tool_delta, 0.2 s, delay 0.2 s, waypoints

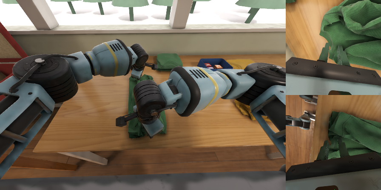R 15 396 147, 0 100 -1, -53 1 85, 27. L -23 396 494, -1 91 42, -36 38 -85, 24. Base. Head -1 50. Camera 423, 0 76 65, 100 0 0

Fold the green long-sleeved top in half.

R497501462500500499499 L495498463496503494503 B500500500
